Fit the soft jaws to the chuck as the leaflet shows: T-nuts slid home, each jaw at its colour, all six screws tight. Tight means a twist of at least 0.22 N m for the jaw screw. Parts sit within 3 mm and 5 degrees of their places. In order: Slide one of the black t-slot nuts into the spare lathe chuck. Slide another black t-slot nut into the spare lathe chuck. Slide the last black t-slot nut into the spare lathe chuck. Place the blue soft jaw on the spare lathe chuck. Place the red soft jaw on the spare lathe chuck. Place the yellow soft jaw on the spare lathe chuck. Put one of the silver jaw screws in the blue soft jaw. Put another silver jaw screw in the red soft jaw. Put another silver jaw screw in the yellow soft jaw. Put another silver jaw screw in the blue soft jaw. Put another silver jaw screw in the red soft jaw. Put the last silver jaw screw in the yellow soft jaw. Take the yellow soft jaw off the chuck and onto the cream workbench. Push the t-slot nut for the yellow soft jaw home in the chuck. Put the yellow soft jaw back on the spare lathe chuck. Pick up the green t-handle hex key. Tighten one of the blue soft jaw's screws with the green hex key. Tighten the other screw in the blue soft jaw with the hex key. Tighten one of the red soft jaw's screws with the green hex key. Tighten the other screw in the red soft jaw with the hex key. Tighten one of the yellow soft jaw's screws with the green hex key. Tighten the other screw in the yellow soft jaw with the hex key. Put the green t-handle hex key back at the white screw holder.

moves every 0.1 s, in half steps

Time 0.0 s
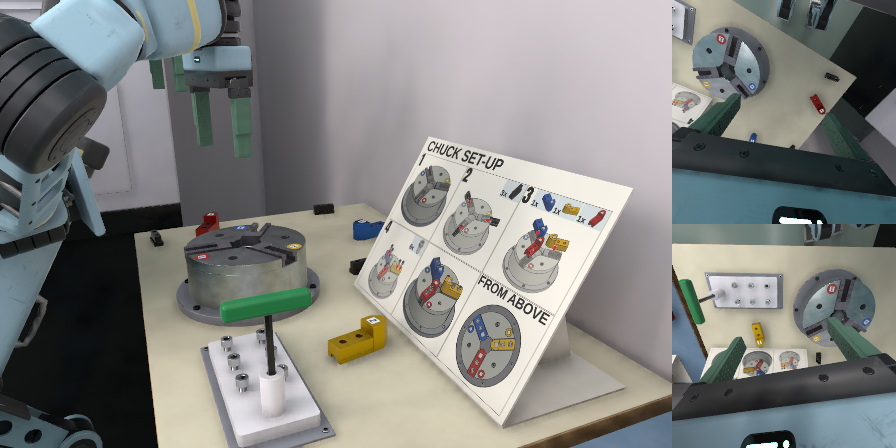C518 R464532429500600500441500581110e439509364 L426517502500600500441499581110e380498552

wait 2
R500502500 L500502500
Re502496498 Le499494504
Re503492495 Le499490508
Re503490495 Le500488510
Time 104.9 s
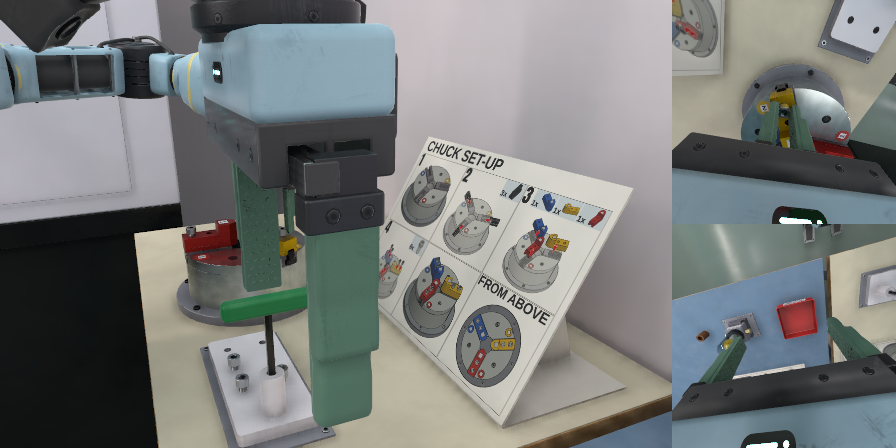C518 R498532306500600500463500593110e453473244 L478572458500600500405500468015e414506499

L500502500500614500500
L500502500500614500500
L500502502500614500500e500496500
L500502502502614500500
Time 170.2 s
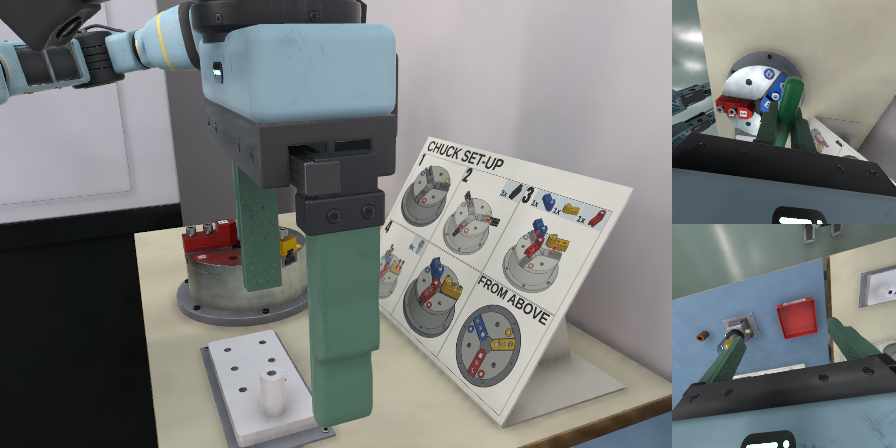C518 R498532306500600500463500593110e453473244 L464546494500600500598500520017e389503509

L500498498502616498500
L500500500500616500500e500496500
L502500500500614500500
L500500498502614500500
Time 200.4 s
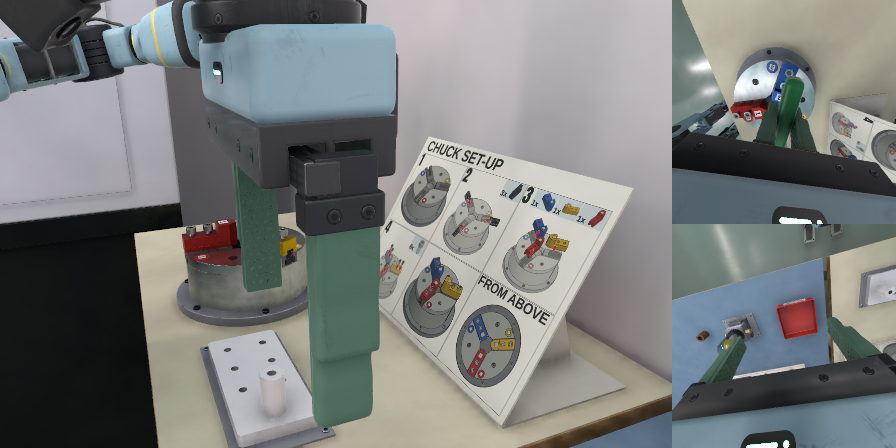C518 R498532306500600500463500593110e453474243 L463546487500600500600500490017e389500509

L500500500500616498500e496498501
L500500500502616500500
L502500498502616500500
L502500498502616500500
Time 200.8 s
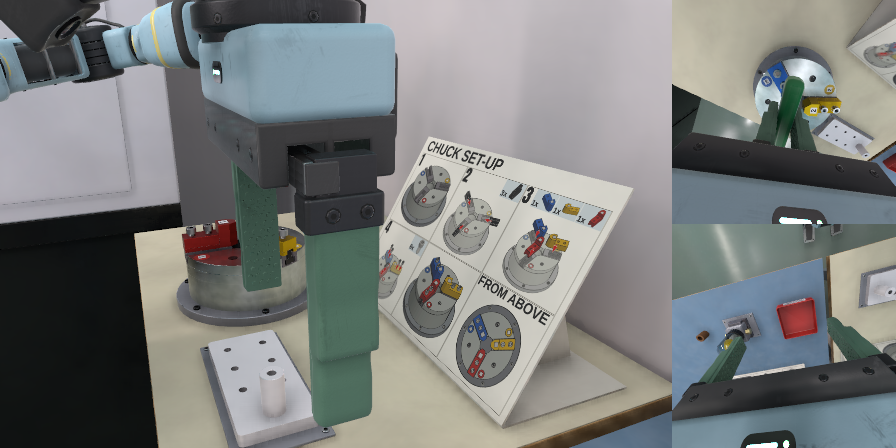C518 R498532306500600500463500593110e453474243 L463546487500600500555500417017e389500509

L500500500500614500500
L500500500500614500500e498498500
L500500500500616500500
L500500498502616500500
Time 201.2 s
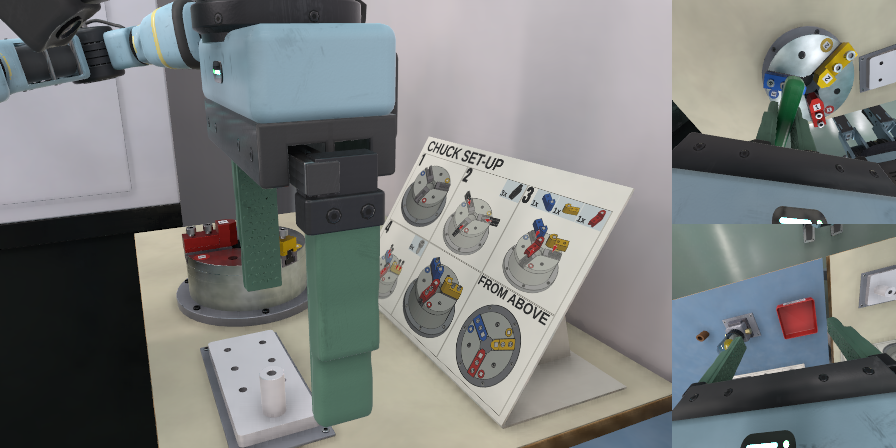C518 R498532306500600500463500593110e453473243 L463546487500600500470500404017e390500509

L500500498502616500500
L500500500500616500500
L498500500500616500500e498498500
L498500500500614500500
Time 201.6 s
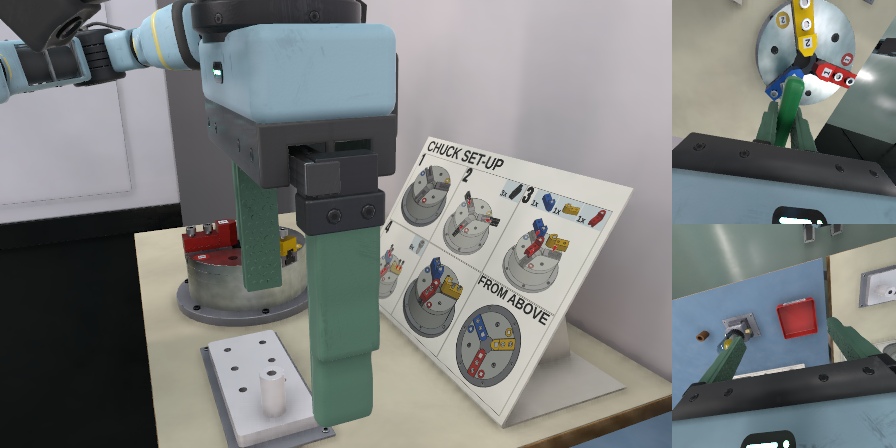C518 R498532306500600500463500593110e453474243 L463546487500600500407500463017e390501509

L500500500500614500500
L500500500500616500500
L500500500502616500500e498498500
L498500500502616500500
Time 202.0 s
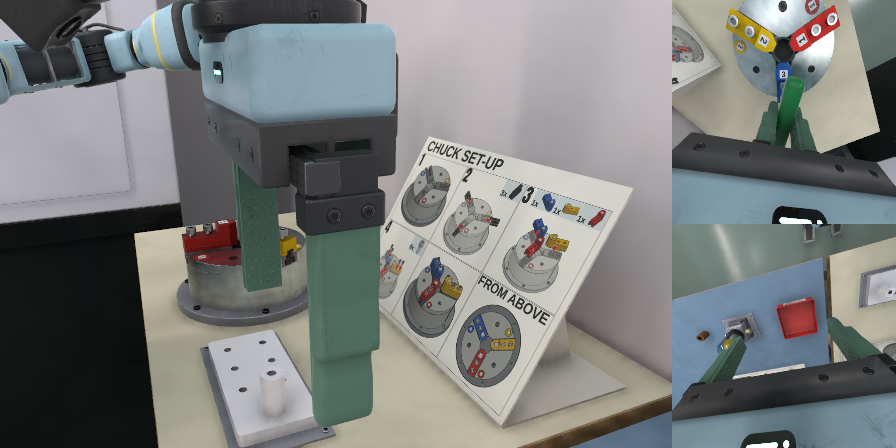C518 R498532306500600500463500593110e453473243 L463546487500600500412500548017e390502509

L498500500500616500500
L500500500500616500500
L500498500500608500500
L500490500500566500500e498492498
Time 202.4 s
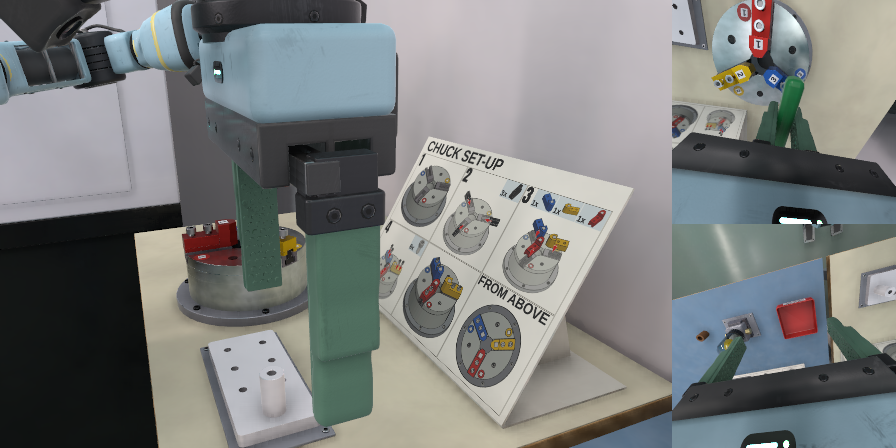C518 R498532306500600500463500593110e453473243 L463546487500600500480500598017e390503509

L500482500500514500500
L500482498500454500500
L500498498500408500500
L500500500500388500500
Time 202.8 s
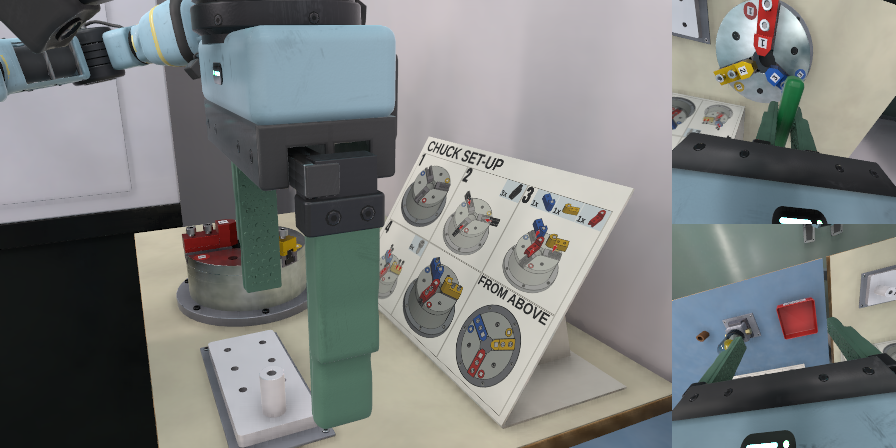C518 R498532306500600500463500593110e453473244 L463543487500600500454500589017e390501509

L500498500498386500500
L500498500498386500500e498494500
L502500500498384500500
L502500500500384500500
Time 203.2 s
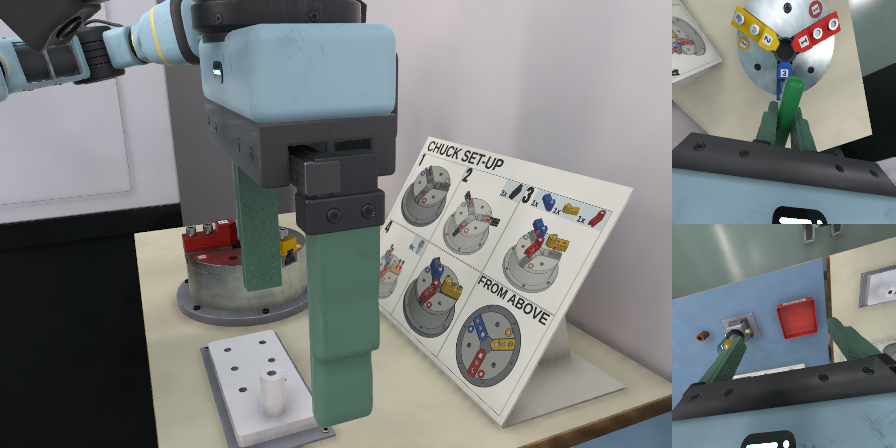C518 R498532306500600500463500593110e453473244 L463543487500600500402500521017e390500509

L502500500500386500500
L500500500498386500500e498494500
L500500500498384500500
L500498500500384500500
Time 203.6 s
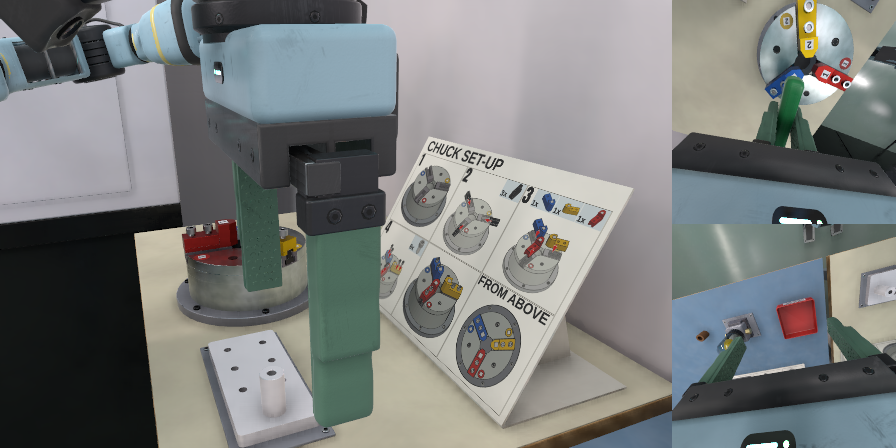C518 R498532306500600500463500593110e453473244 L463544487500600500422500438017e390500509

L500498500500384500500
L500500500498384500500e500494500
L500500502498386500500
L500498502500384500500
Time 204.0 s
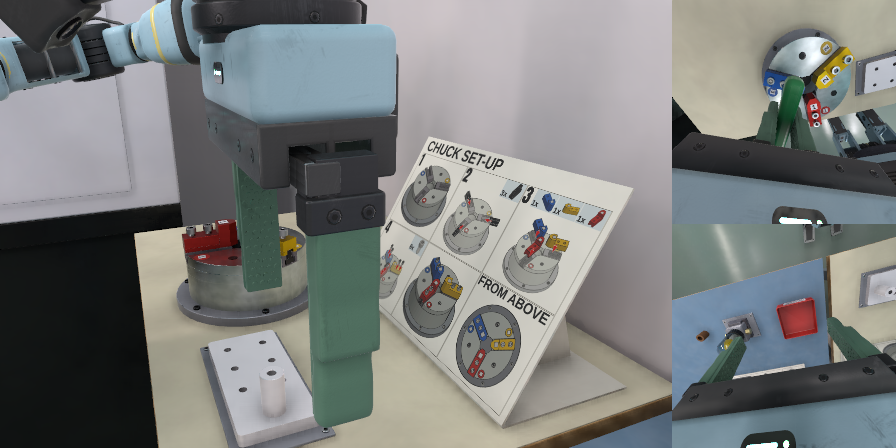C518 R498532306500600500463500593110e453473244 L463544487500600500498500400017e390499509

L500498502500384500500
L500500500498386500500e500494500
L500500500498384500500
L498498500498384502500
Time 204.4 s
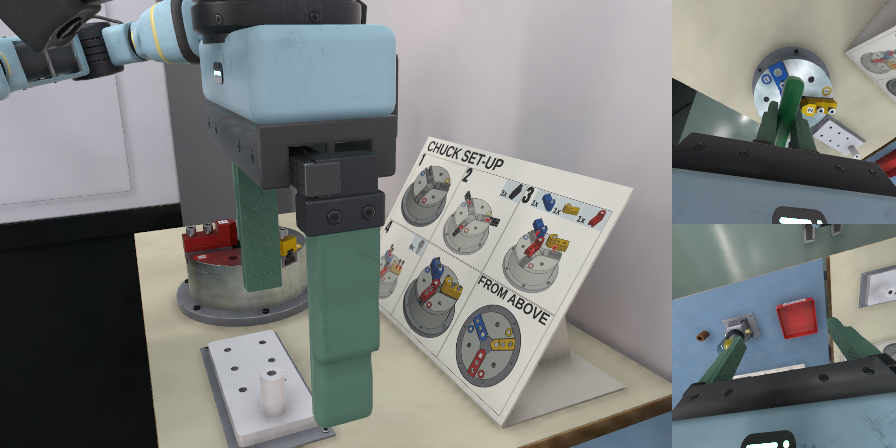C518 R498532306500600500463500593110e453474244 L463544487500600500577500436017e389499509

L498498500500384502500
L500500500500384500500
L500502500500386500500e498494498
L498502500498386500500
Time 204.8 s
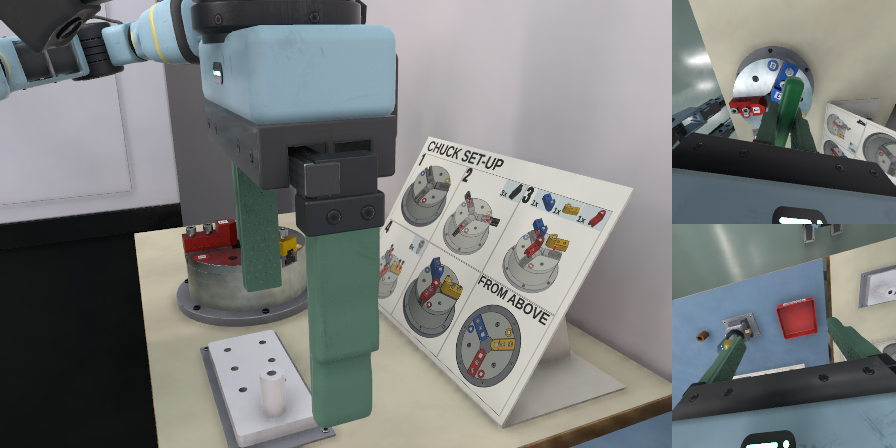C518 R498532306500600500463500593110e453473244 L463544487500600500598500519017e389498509

L500502500498392500500
L500508500498432502500
L500506500
L500508500
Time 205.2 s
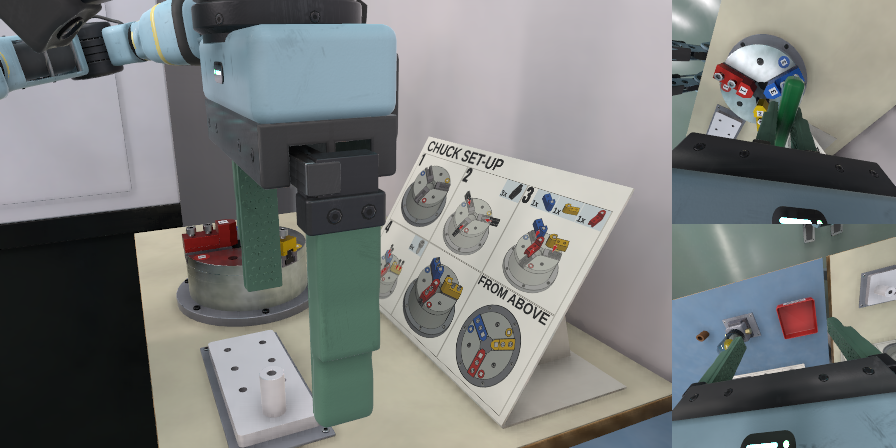C518 R498532306500600500463500593110e453473244 L463545487499600500576500565017e389498509

L500508500500500498500
L500504500
hold
L500500500500500500500
hold
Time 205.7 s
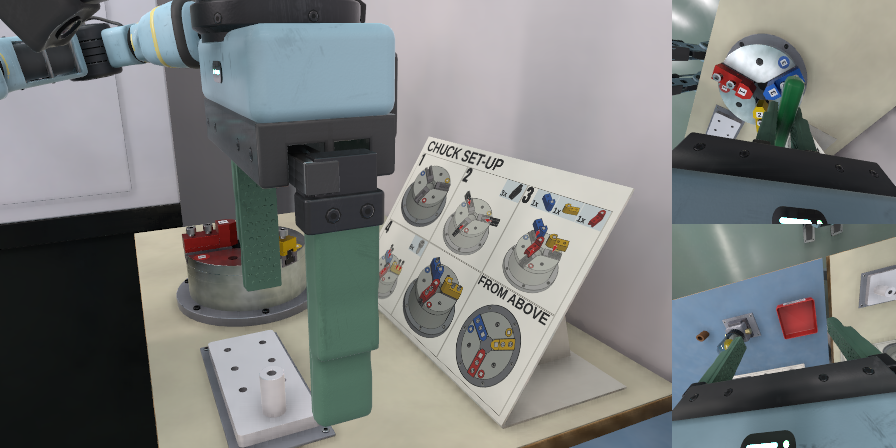C518 R498532306500600500463500593110e453473244 L463546487500600500576500565017e389499509

L500500500500508500500
L500500500500548500500
L500500500502590500500e500496500
L502500500502608500500
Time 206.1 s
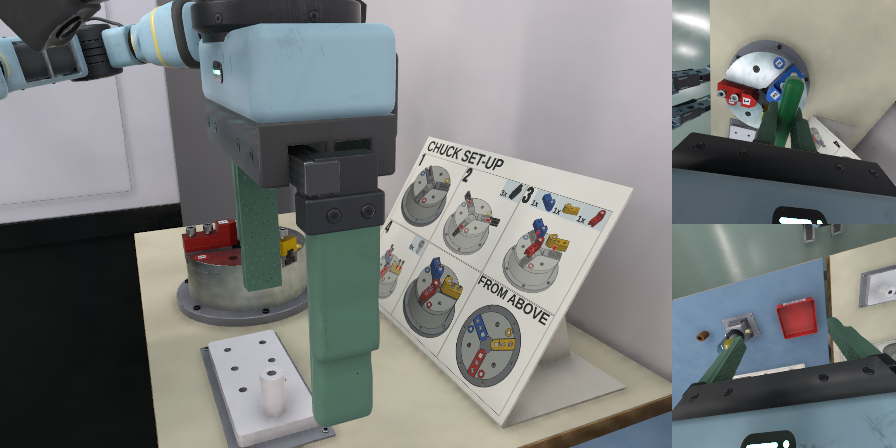C518 R498532306500600500463500593110e453473244 L463546487500600500594500534017e389499509

L502500500502610500500
L500500500500612498500
L500500500500612498500
L502500498502612500500e502498500
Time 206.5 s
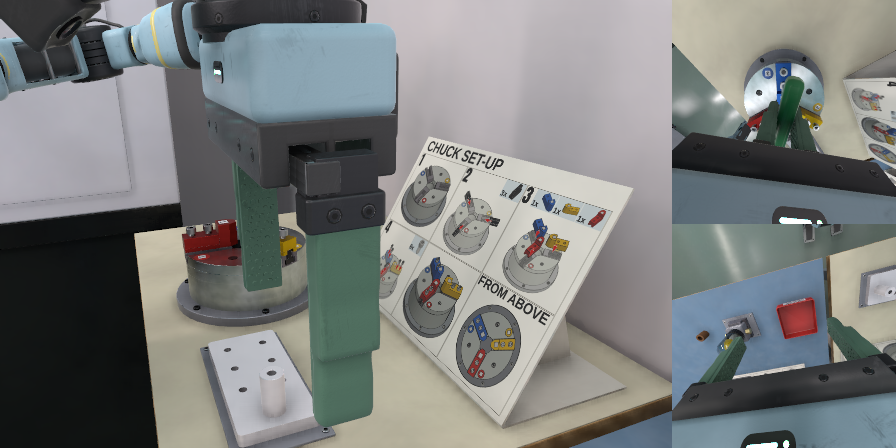C518 R498532306500600500463500593110e453473244 L463546487500600500588500452017e389500509

L502500498502612500500
L500500498500612500500
L500500498500612500500
L500500498500612500500e500498500
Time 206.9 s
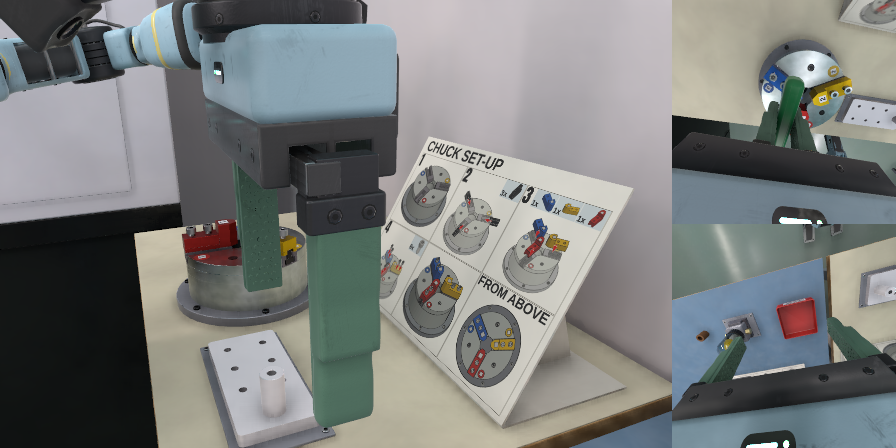C518 R498532306500600500463500593110e453473244 L463546487500600500520501402017e390500509

L500500500500614500500
L500500500500614500500
L500500500500612500500
L500500498500612500500
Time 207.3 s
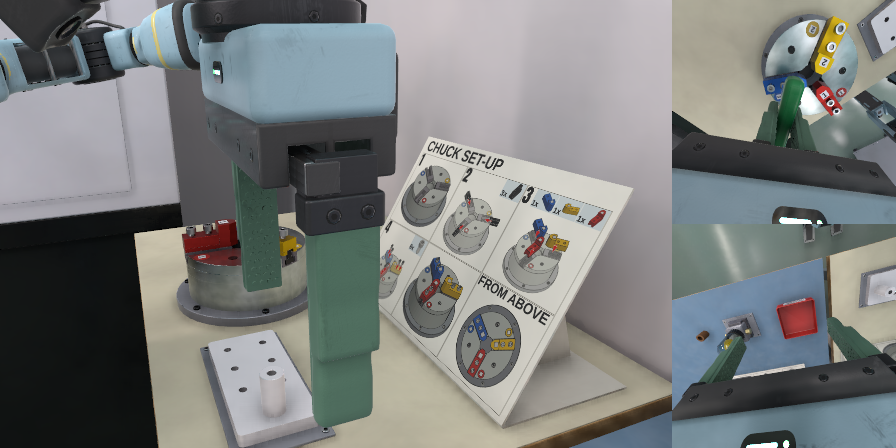C518 R498532306500600500463500593110e453473244 L463546487500600500438500421017e390501509

L498500498500612498500e498498500
L498500498500612498500
L500500500500612500500
L500500500500612500500
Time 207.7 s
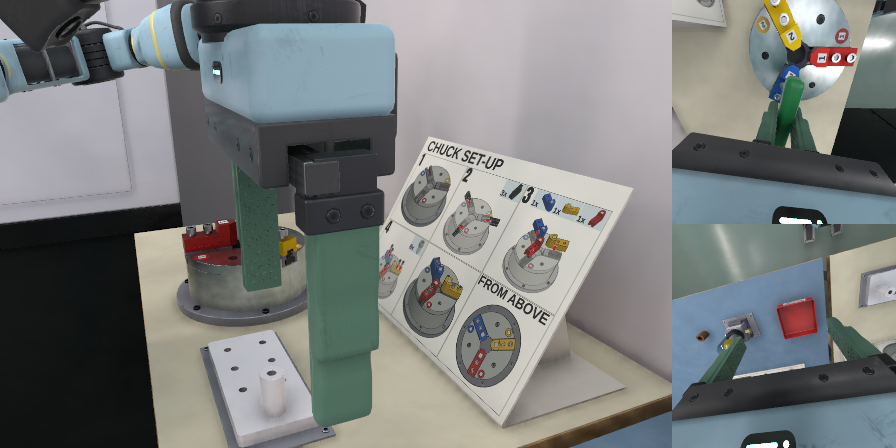C518 R498532306500600500463500593110e453473244 L463546487500600500400500495017e389501509

L500500500500612500500e498498500
L500500500500612500500
L500500500500610500500
L500500500500592498500
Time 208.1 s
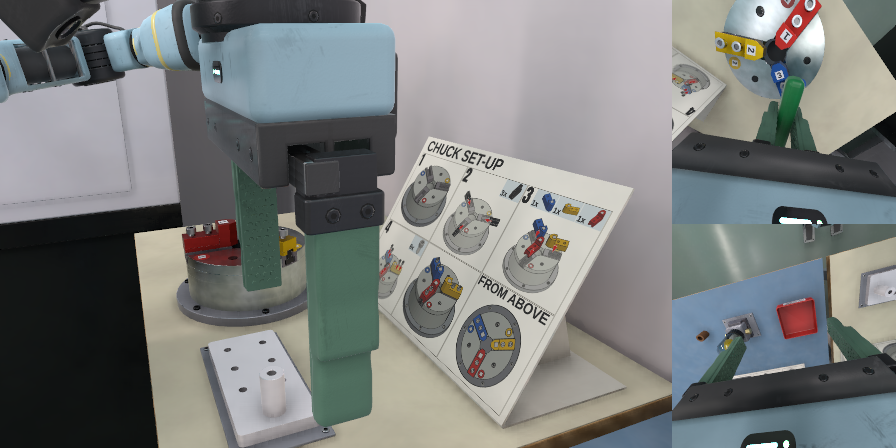C518 R498532306500600500463500593110e453473244 L463546487499600500431500572017e390501509

L500500500500570498500
L500500498500540498500
L500500498500516500500
hold
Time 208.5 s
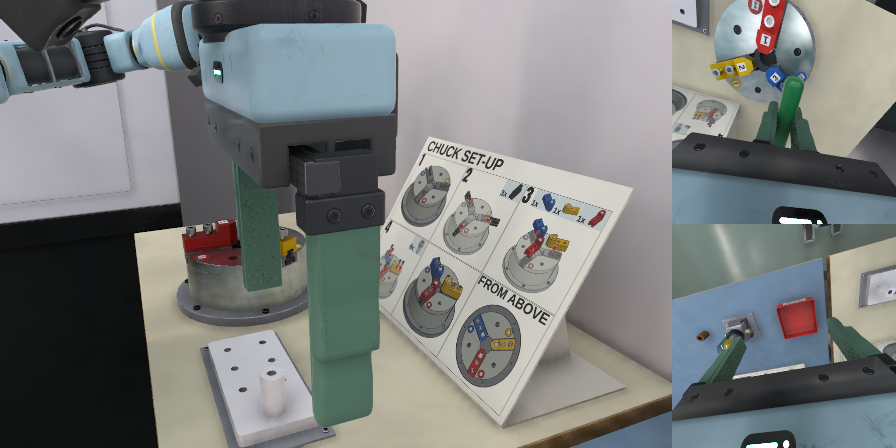C518 R498532306500600500463500593110e453473244 L463546487500600500456500590017e390502509

hold
L498498500500490498500
L498496500500476498500
L500484500500476500500
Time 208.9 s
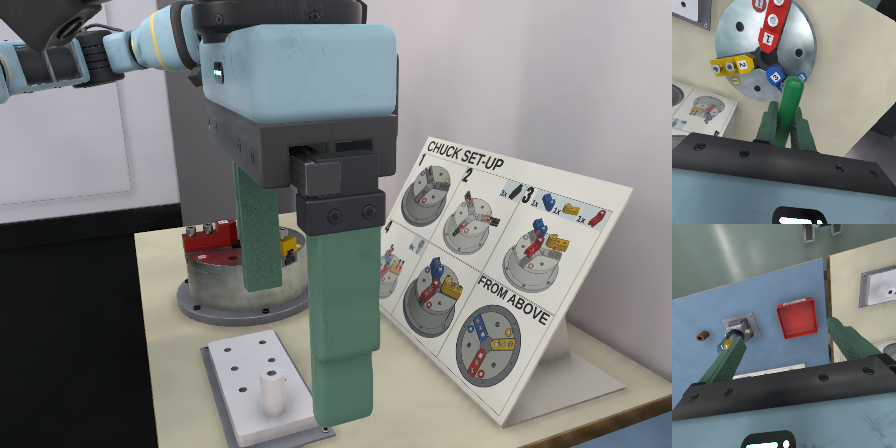C518 R498532306500600500463500593110e453473244 L462546487500600500448500586017e389502509

L500472498500480502500e504482497
L497472496500458500500
L495480493500430500500
L492490491498412500500
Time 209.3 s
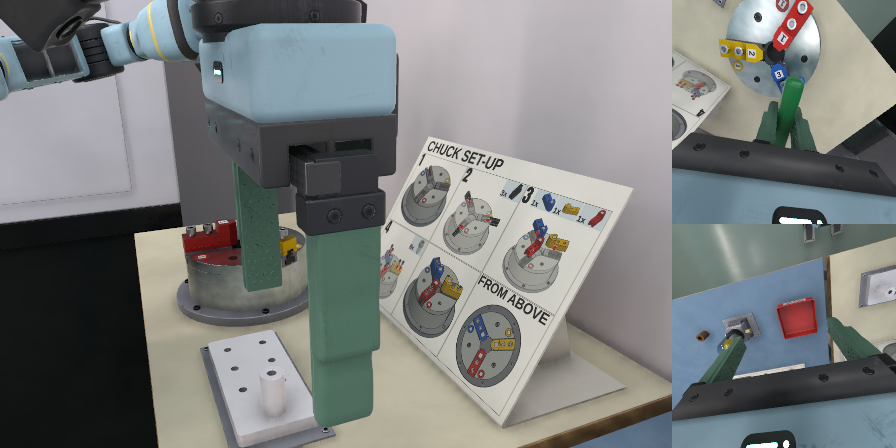C518 R498532306500600500463500593110e453473244 L462541486500600500423500564017e389499509

L490496488498402500500
L487500484498396500500
L484500480498394500500e490492502
L482500479498396502500e488490502
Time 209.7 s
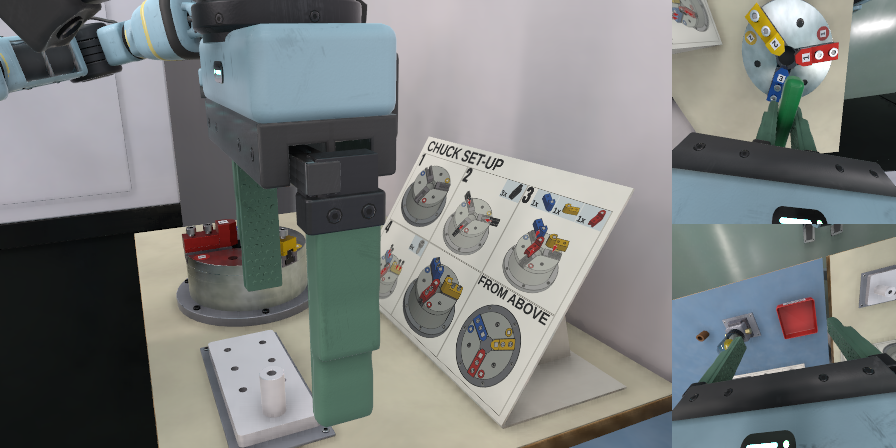C518 R498532306500600500463500593110e453473244 L459540483500600500400500491017e388499509

L480498477498398502500e490494502
L477500474500400500500e488496502
L474500470500400500500
L474498468498400500500
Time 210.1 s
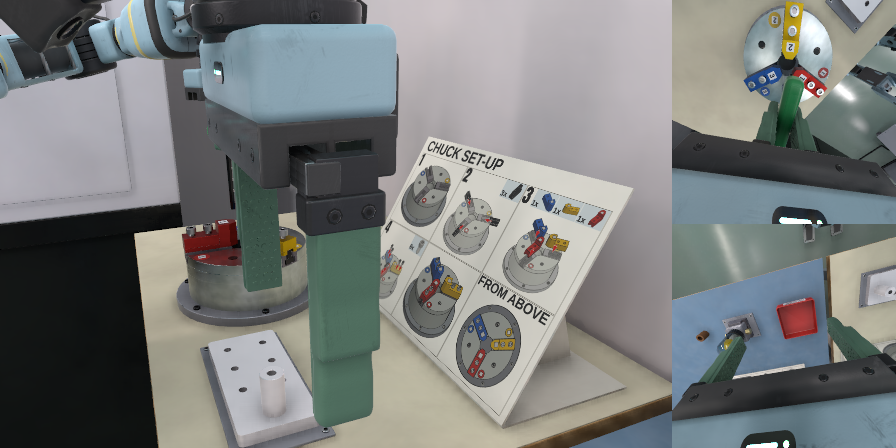C518 R498532306500600500463500593110e453473244 L454540477500600500435500424017e385498510

L474500468498400502500
L474500470498400502500
L477500472500400500500e490492502
L479500473500398500500e494486499
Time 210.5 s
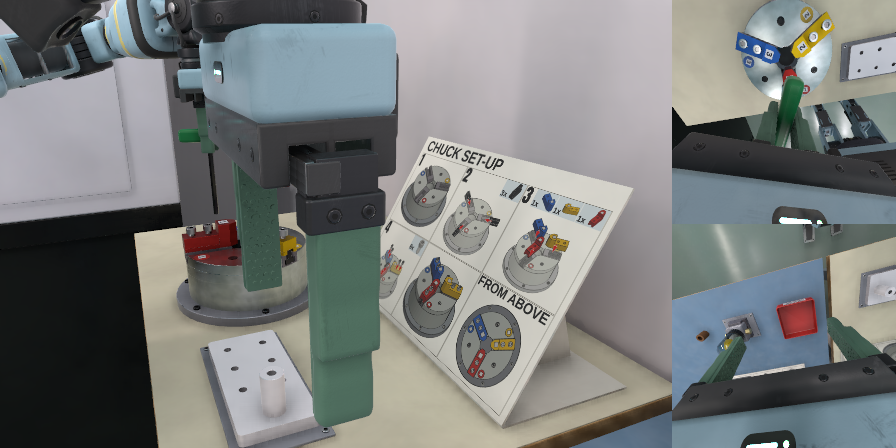C518 R498532306500600500463500593110e453473244 L448540470500600500506500400017e383497510

L479498475498396500500
L482498479498394500500
L485500482498394502500
L487500486498396502500
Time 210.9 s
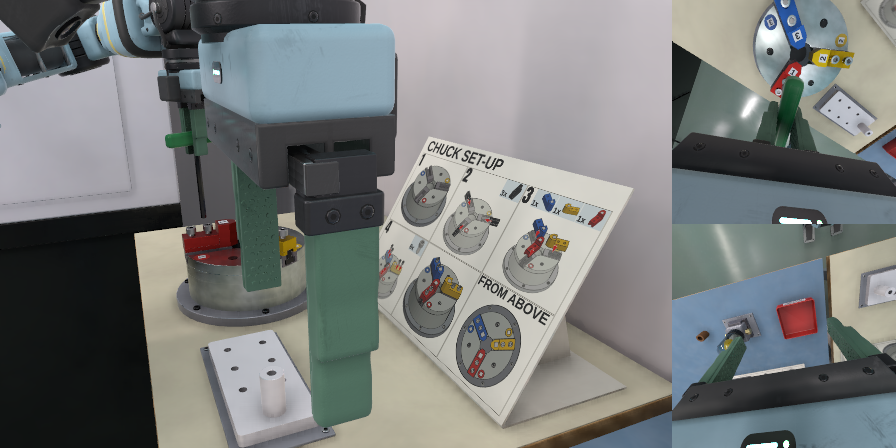C518 R498532306500600500463500593110e453473244 L444540465500600500576500435017e382496510

L490500490500396500500
L492500491500412500500e498490498
L497498494498438500500
L499498496498466500500
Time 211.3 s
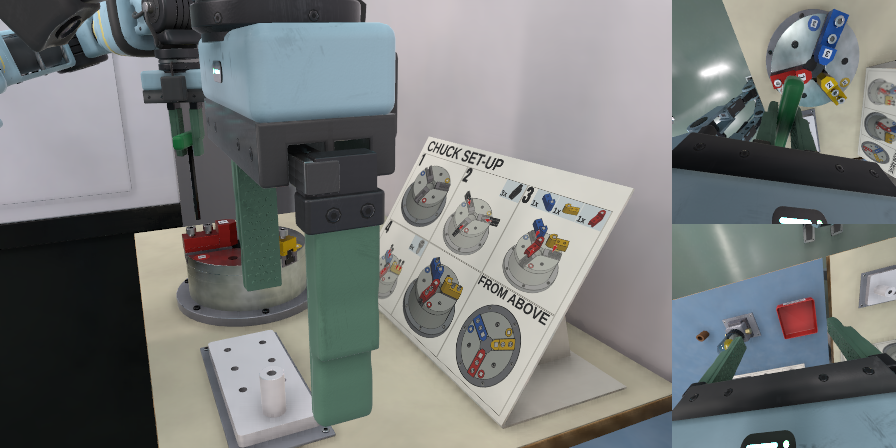C518 R498532306500600500463500593110e453473244 L443540463500600500600500494017e381495510

L500500500500486502500
hold
L500500500
hold
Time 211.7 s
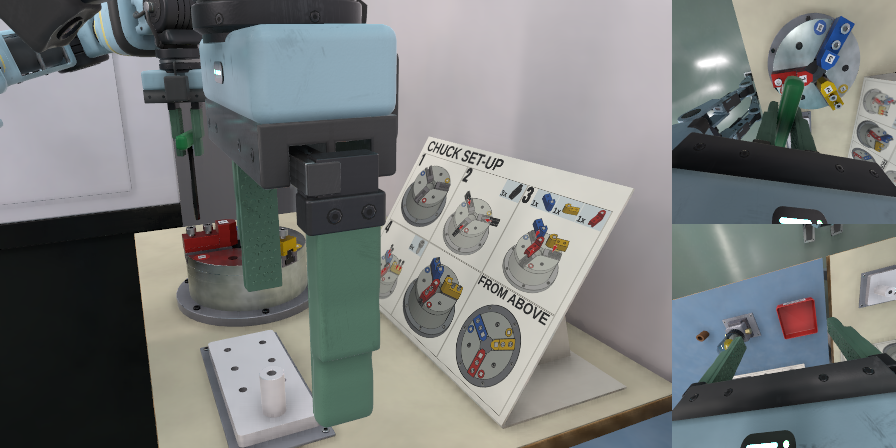C518 R498532306500600500463500593110e453473244 L443540463500600500600500501017e382495510

L492504499
L480510500
L480514501
L490512502
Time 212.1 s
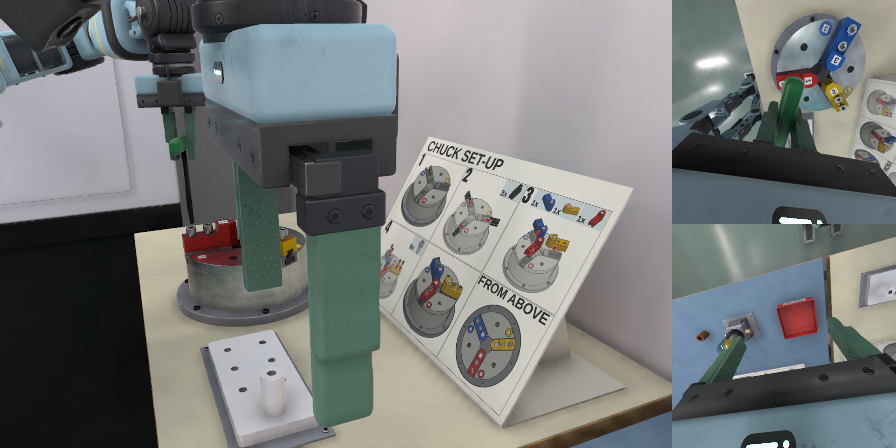C518 R498532306500600500463500593110e453473244 L440542463500600500600500501017e379496510

L498508500
L502506500
L500506500
L500508500
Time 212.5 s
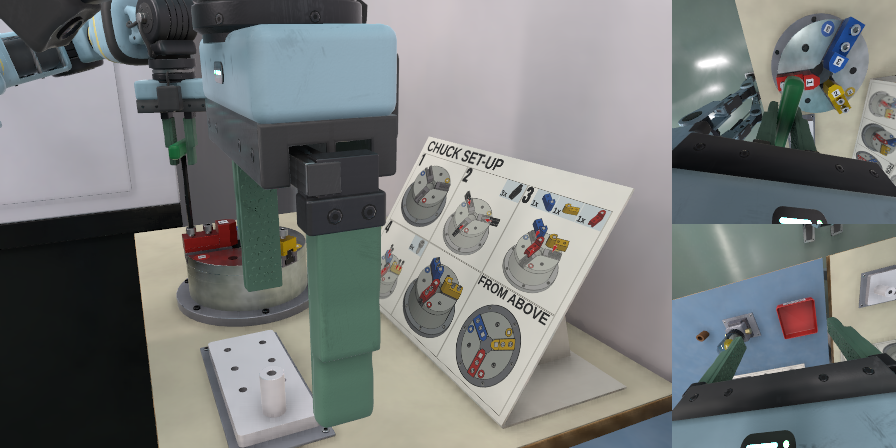C518 R498532306500600500463500593110e453473244 L440544463500600500600500501017e379496510

L500506500
hold
hold
L500500500502546500500
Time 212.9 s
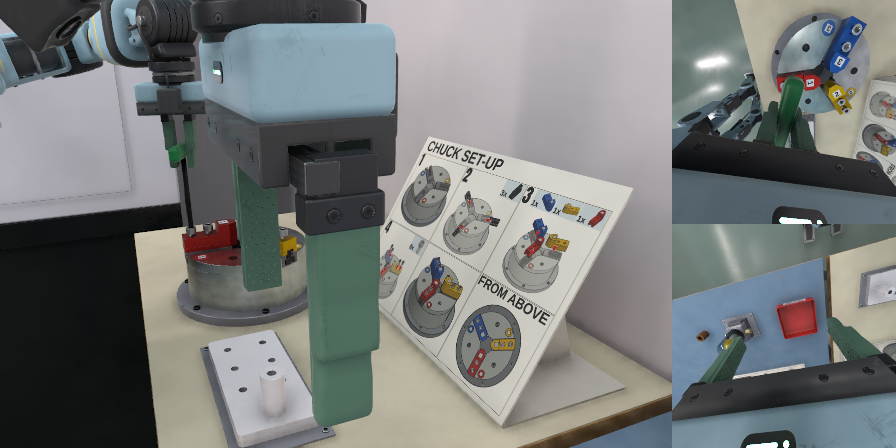C518 R498532306500600500463500593110e453473244 L439545463500600500600500501017e379497510

L500500500502592498500
L500500500500606498500e496500501
L502500500500608500500
L502500500502608500500
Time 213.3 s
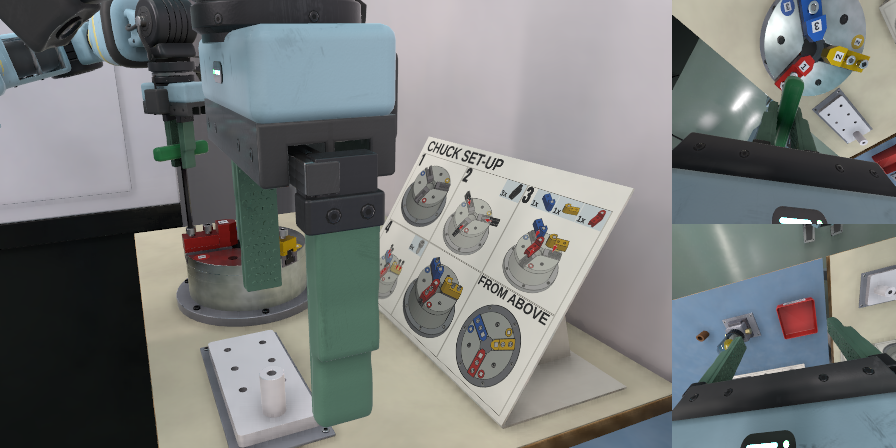C518 R498532306500600500463500593110e453473244 L440545463500600500573500431017e379497510

L500500500502608500500
L500500500500608498500e496502501
L500500500500608498500
L500500500502608500500
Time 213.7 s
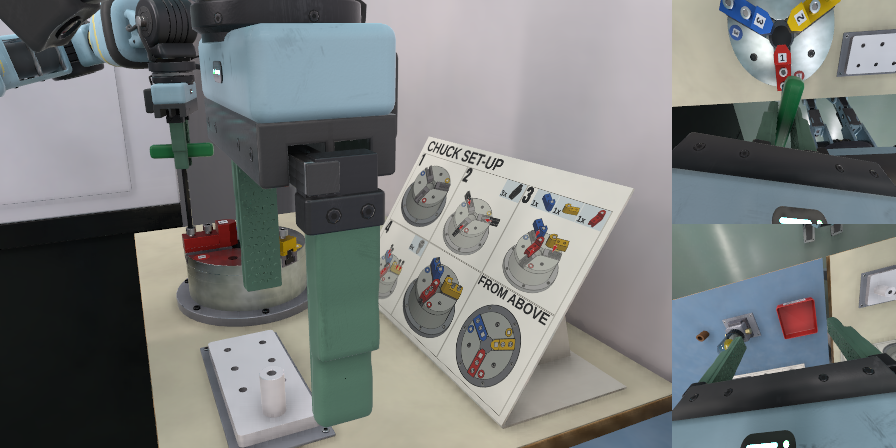C518 R498532306500600500463500593110e453473244 L440545463500600500499500400017e379498511

L500500498502608500500
L500500500502608500500e500500500
L500500500500608500500
L500500500500608500500
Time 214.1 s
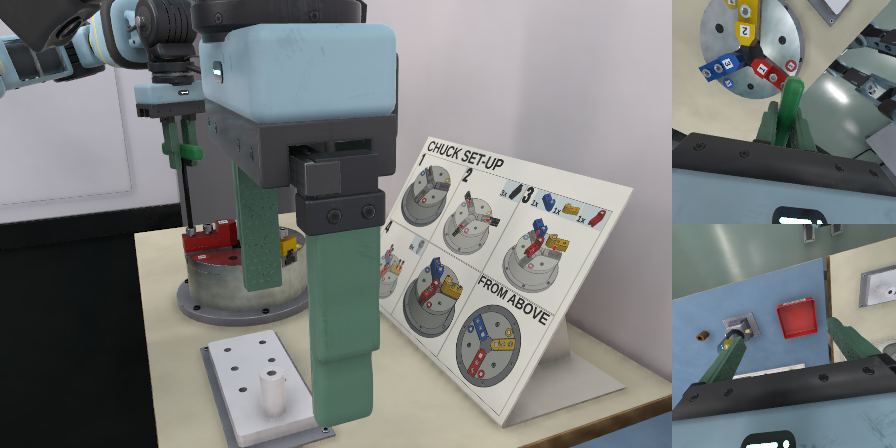C518 R498532306500600500463500593110e453473244 L440545463500600500425500434017e379499511

L500500500502608500500
L500500500502608500500e500498500
L498500500502608500500
L498500500500608500500
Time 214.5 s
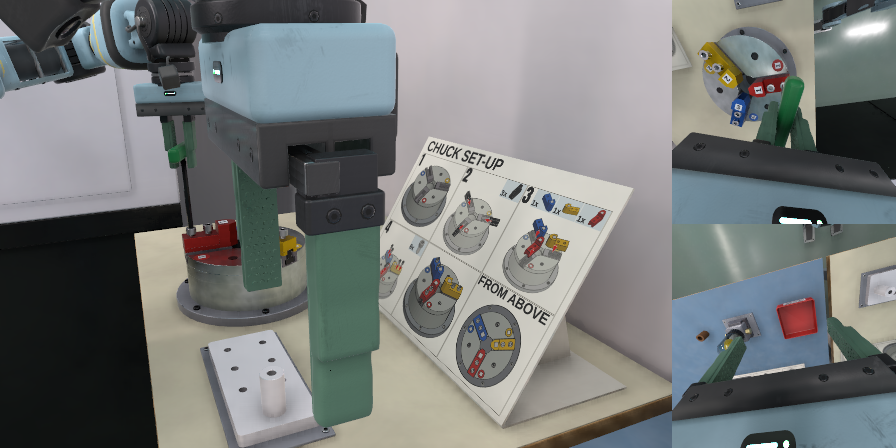C518 R498532306500600500463500593110e453473244 L439545463500600500401500510017e379500511

L500500500500608500500
L500500502502608500500e500500500
L500500502502610500500
L498500502502608500500
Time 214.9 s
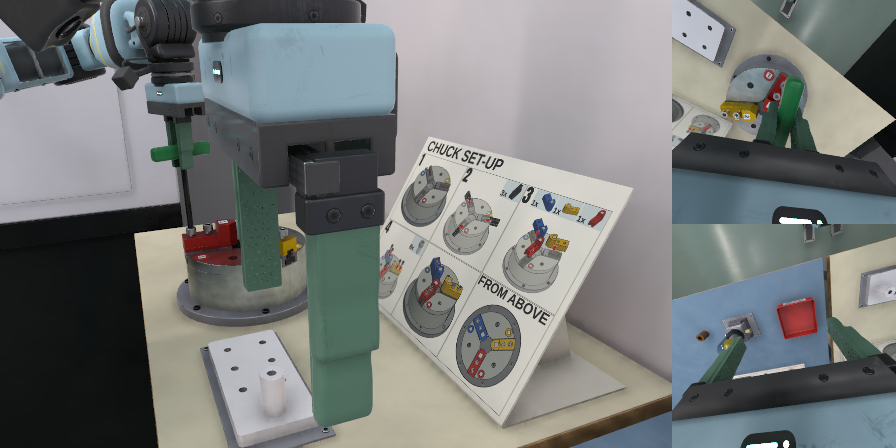C518 R498532306500600500463500593110e453473244 L439545463500600500441500581017e379501511

L500500500502608500500
L500500502502608500500e502498500
L500498502502602500500
L500490502502562500500
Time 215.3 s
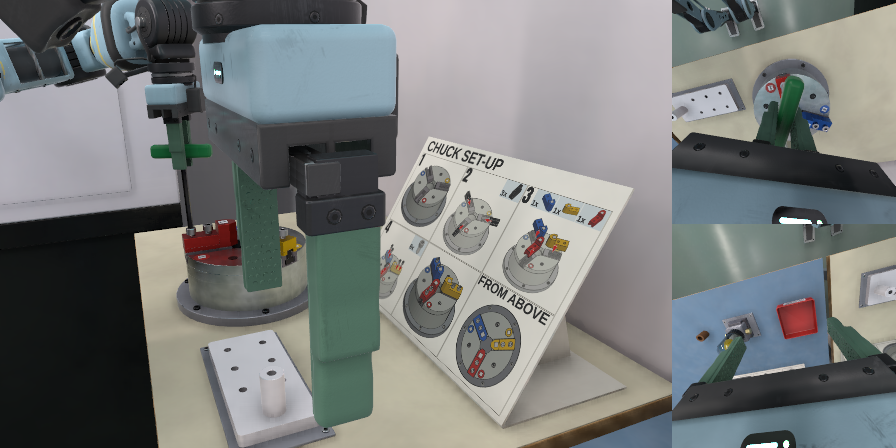C518 R498532306500600500463500593110e453473244 L439545463500600500518500598017e379501511

L500482500502512500500
L500486500500454500500
L500494498498408500500
L500498498498388500500e498494500
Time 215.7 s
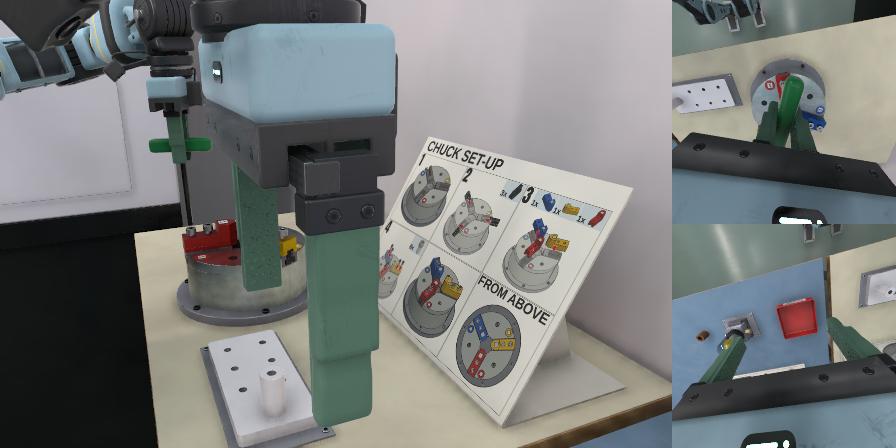C518 R498532306500600500463500593110e453473244 L439543463500600500490500599017e380501511

L500500500498386500500
L500500500498386500500
L502500500500386500500e500492500
L502500500500384500500
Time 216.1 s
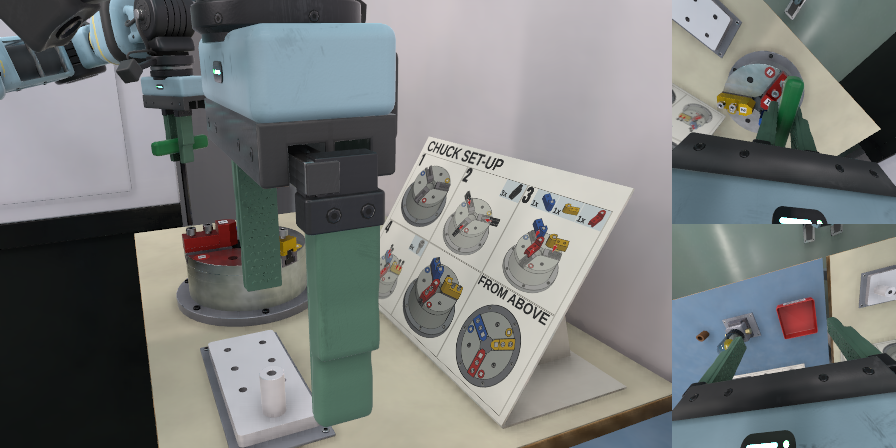C518 R498532306500600500463500593110e453473244 L439543463500600500417500556017e380499511

L500498498498384500500
L500498500498386500500
L500500500500386500500e500492498
L500500500500384500500
